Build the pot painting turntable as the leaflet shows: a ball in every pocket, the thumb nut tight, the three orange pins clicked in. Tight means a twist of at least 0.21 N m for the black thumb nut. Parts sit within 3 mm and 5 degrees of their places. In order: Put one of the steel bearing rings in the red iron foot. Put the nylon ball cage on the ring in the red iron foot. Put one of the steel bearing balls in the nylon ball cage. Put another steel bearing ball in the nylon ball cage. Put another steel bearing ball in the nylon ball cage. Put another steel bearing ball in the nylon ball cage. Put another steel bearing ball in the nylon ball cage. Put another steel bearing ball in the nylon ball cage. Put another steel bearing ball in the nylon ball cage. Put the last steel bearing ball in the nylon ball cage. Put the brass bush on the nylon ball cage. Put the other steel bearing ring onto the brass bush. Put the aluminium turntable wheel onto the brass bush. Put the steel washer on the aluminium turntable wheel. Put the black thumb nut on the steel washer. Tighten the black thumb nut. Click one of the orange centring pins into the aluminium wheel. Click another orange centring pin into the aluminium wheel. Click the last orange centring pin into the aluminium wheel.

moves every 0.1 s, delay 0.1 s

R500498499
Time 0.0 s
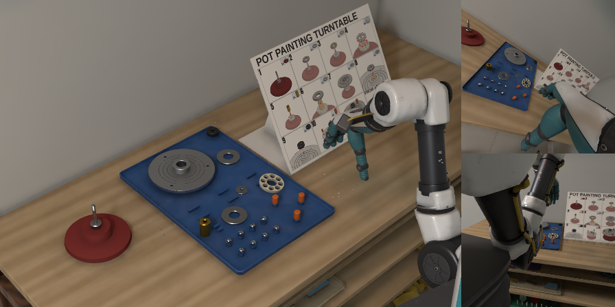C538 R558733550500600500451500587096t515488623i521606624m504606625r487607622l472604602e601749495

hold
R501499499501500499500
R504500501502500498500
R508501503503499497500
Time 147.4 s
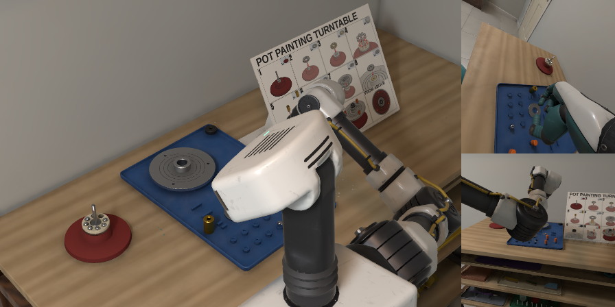C538 R525760564500600501401500485010t517529606i517565608m507544574r490540566l479539559e594733508

R510498499
hold
hold
hold
hold
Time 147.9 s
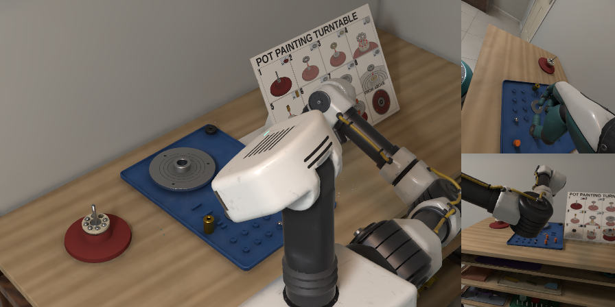C538 R528760564500600500401500484010t517529606i517565608m507544574r490540566l479539559e596731508

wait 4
R500511499
R500526499
R500542500
R499549500
R499549500
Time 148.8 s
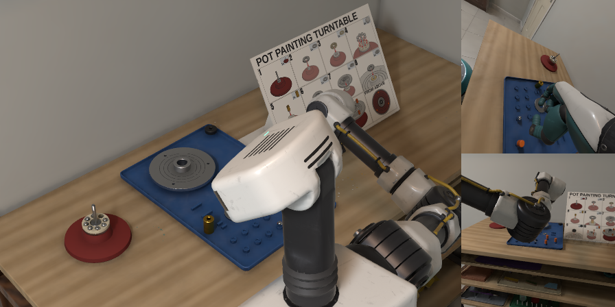C538 R528774564500600500401500484010t517529606i517565608m507544574r490540566l479539559e594738505

R500541499
R500532499
R500525498
R500519498
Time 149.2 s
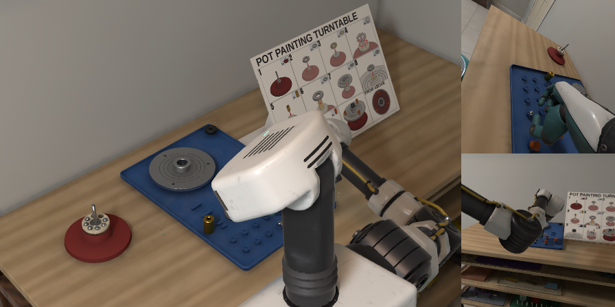C538 R528788565500600500401500484010t517529606i517565608m507544574r490540566l479539559e590745502

R500513499
R500506499
hold
hold
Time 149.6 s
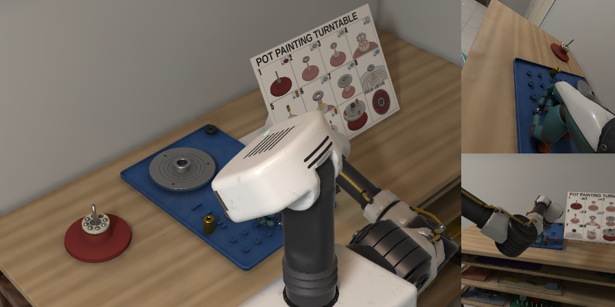C538 R528793565500600500401500484010t517529606i517565608m507544574r490540566l479539559e589747501

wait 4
R499498500
hold
hold
hold
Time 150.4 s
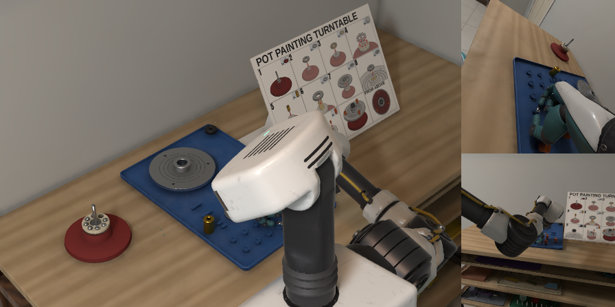C538 R527793565500600500401500484010t517529606i517565608m507544574r490540566l479539559e588747502

Rt500505500i500495500
hold
Ri500495500
Ri500495500
Rt500498500i500495500
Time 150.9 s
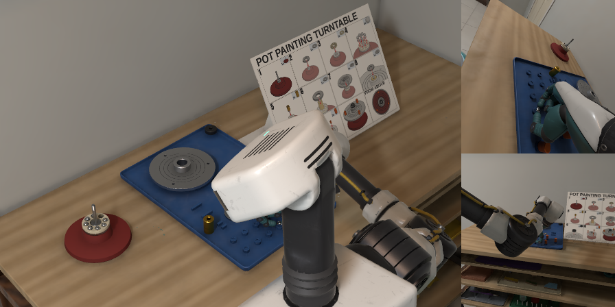C538 R527793565500600500401500484003t517534607i518560608m507544574r490540566l479539559e588747502

Rt501496500i501495500
Rt500499499i500499499
Rt501503498i501497497m500500498r500500498l500500498
Rm500500497r500500497l500500497
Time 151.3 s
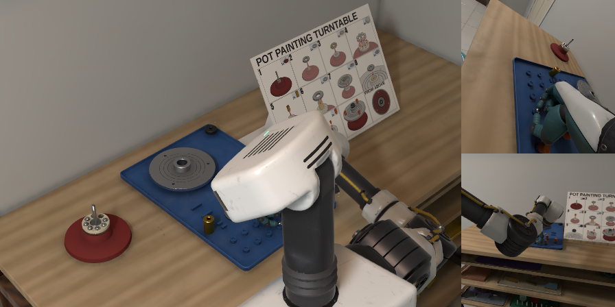C538 R527793565500600500401500484004t518532606i518557608m507544574r490540566l479539559e588747502

Rt500503499i501496498
Rm500500497r500500497l501501497
Rm500500497r500500497
Rm500500497l501501498
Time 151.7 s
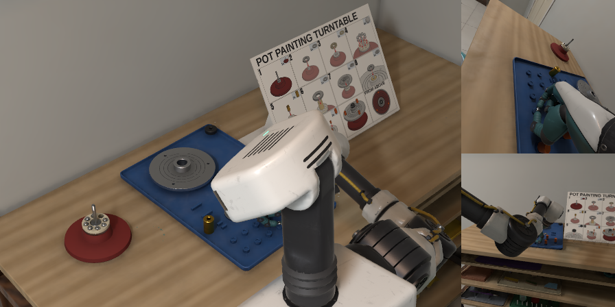C538 R527793565500600500401500484001t518534605i519558608m507544569r490540562l479540555e588747502

Rm500500497r500501497l500501498
Rm500500497
hold
R501492499
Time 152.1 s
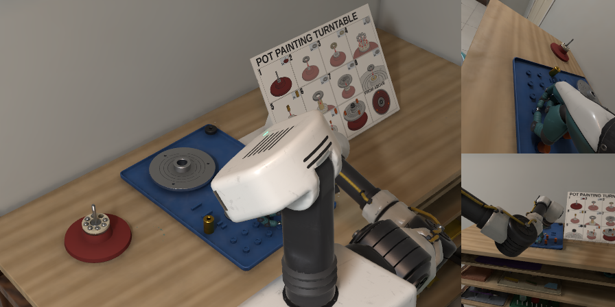C538 R527793565500600500401500484001t518535605i519558608m507544566r490541559l479541553e588747502

R501481498r500501499
R500468499t500502500i500495498
R498457499501502500500
R491452499500504500500i501496498
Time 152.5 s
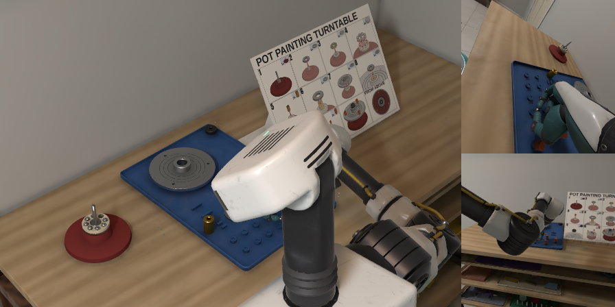C538 R528785565500600500401500484001t518534606i519556608m507544565r490541559l479541553e592743503

R480451498500505500500
R466460497500506500500
R454474497500506500500
R446487496500506500500
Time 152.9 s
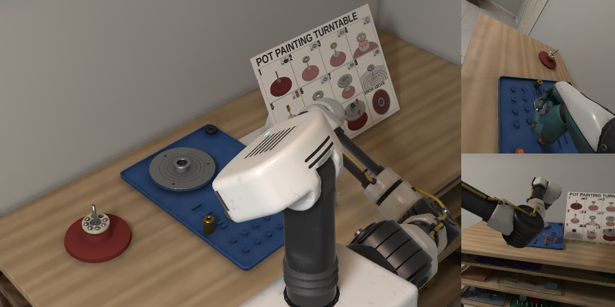C538 R519769564500600500400500491001t518534606i519556608m507544565r490542559l479541553e583744507

R443493497500506500500
R443497496500506500500
R444498496500505500500
R444498496501505500500
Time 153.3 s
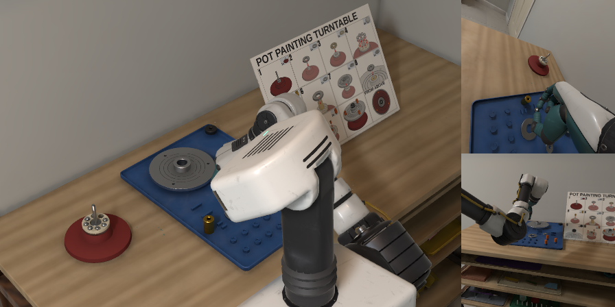C538 R497767564500600499400500499001t518534606i519556608m507544565r490542559l479541553e556752506

R444497497501505500500t501504498i500497499
R443498497501505500500
R443498496501505500500
R443498496501505500500
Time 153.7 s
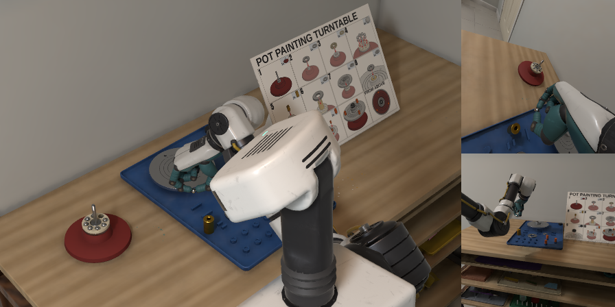C538 R475767563500600499400500506001t518534606i519556608m507544565r490542559l479541553e532751501

R444498497501506500500
R444498497501506500500
R444498497501506500500
R445498497501505500500
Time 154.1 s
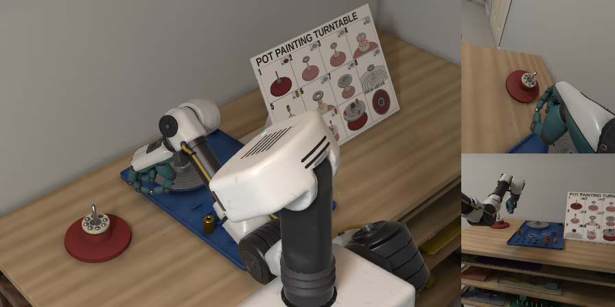C538 R453767562501600499401501514001t518534606i519556608m507544565r490542559l479541553e513743497

R446499497501505501500
R454499497501504501500
R465498498501504501500
R478498499
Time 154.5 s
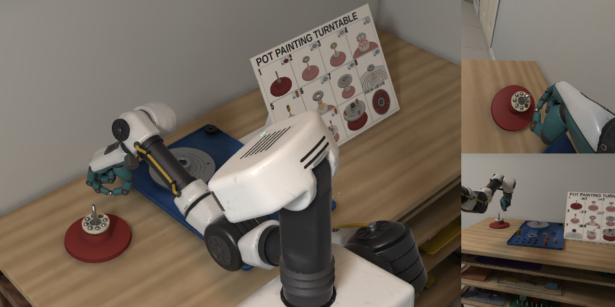C538 R433767561501600499402501519001t518534606i519556608m507544565r490542559l479541553e501731496

R490499499
R498499499
hold
hold
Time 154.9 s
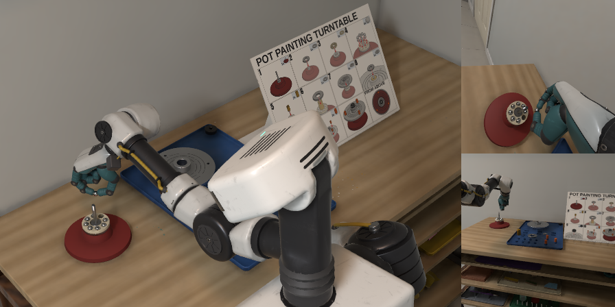C538 R429767561500600500402500521001t518534606i519556608m507544565r490542559l479541553e500728495

hold
hold
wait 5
R501503499
R502509499
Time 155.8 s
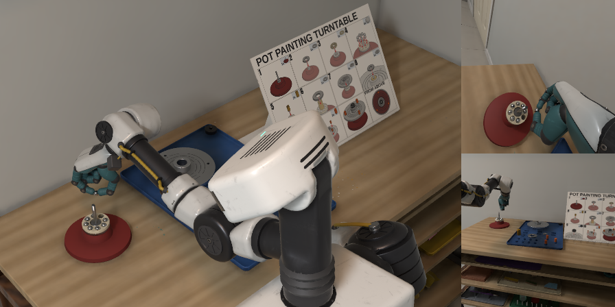C538 R429767561500600500402500521001t518534606i519556608m507544565r490542559l479541553e500729496

R502516499
R501519499
R501521498
R501521498
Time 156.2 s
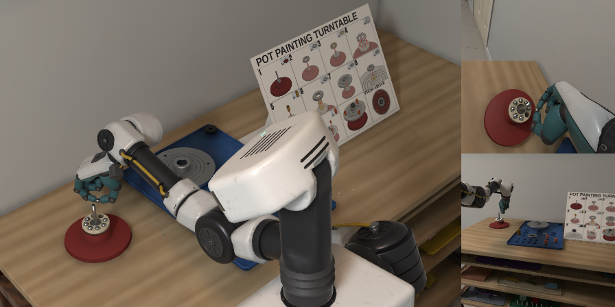C538 R429775562500600500402500521001t518534606i519556608m507544565r490542559l479541553e501730495

R501518498
R500513498
R500507498
hold
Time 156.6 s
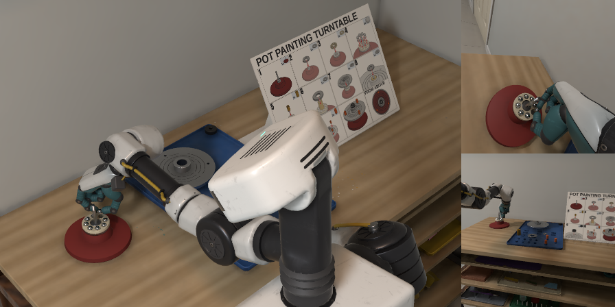C538 R429781562500600500402500521001t518534606i519556608m507544565r490542559l479541553e501731495

hold
hold
Rt500503498
Rt500501499i500499499
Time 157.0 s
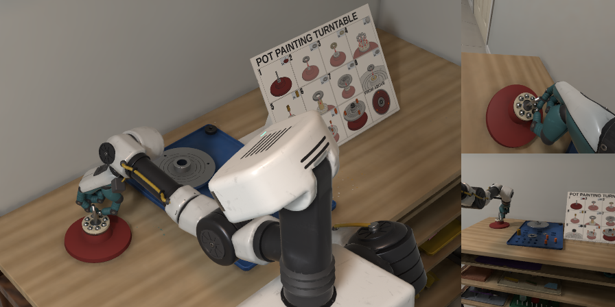C538 R429781561500600500402500521001t518534606i519556608m507544565r490542559l479541553e501731495

Rt500499500i500501500
Rt500497500i500503500
Rt500495502i499504500
Rt500493501i499508500m500500503r500500502l500500502
